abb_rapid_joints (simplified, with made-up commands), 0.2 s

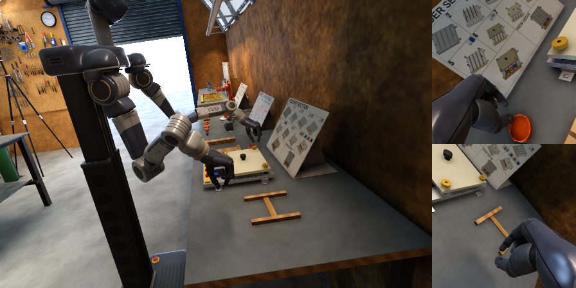R joints 11 15 35 109 25 -103 -56, 402 -350 143, 0 0 -100, 94 34 -1, 3, tips 15 34 125, 16 60 126, 7 43 74, -10 40 66, -21 39 60. L joints 27 36 -17 55 44 -58 -53, 633 272 51, 12 -6 -99, -86 49 -14, 5, tips 16 -33 125, 16 -61 126, 6 -43 74, -10 -40 66, -22 -39 60. Torso joints 716. Base. Camera 399 -1045 519, 0 94 -33, 99 -5 -14
T_ROB_R: MoveAbsJ [10.8,14.6,35.1,108.9,25.5,-103.1,-56.2], v10, fine, tool0;
T_ROB_R: g_MoveTo 3.0;
T_ROB_R: Set_thumb [14.6,33.7,124.6];
T_ROB_R: Set_index [15.5,60.0,125.7];
T_ROB_R: Set_middle [6.7,43.4,73.6];
T_ROB_R: Set_ring [-9.7,40.2,65.7];
T_ROB_R: Set_little [-21.2,39.4,59.5];
T_ROB_L: MoveAbsJ [26.9,36.3,-16.9,54.8,44.0,-58.4,-52.7], v10, fine, tool0;
T_ROB_L: g_MoveTo 4.6;
T_ROB_L: Set_thumb [15.5,-32.5,124.8];
T_ROB_L: Set_index [15.6,-60.9,125.6];
T_ROB_L: Set_middle [6.3,-43.2,74.4];
T_ROB_L: Set_ring [-9.9,-40.2,66.1];
T_ROB_L: Set_little [-21.5,-38.9,59.5];
Set_torso [715.6];
Set_base [0.0,0.0,0.0];

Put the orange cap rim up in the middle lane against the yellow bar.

T_ROB_R: g_MoveTo 3.2;
T_ROB_R: Set_thumb [14.7,33.8,124.6];
T_ROB_R: Set_index [15.3,59.9,125.7];
T_ROB_R: Set_middle [6.6,43.5,73.7];
T_ROB_R: Set_ring [-9.8,40.2,65.8];
T_ROB_R: Set_little [-20.9,39.4,59.5];
T_ROB_L: MoveAbsJ [26.8,36.2,-16.4,51.4,45.8,-56.4,-56.0], v100, fine, tool0;
T_ROB_L: g_MoveTo 4.2;
T_ROB_L: Set_thumb [15.6,-32.6,124.8];
T_ROB_L: Set_index [15.5,-61.2,125.6];
T_ROB_L: Set_middle [6.2,-43.2,74.5];
T_ROB_L: Set_ring [-9.9,-40.2,66.2];
T_ROB_L: Set_little [-21.0,-39.4,59.5];
Set_base [0.2,-0.2,0.0];
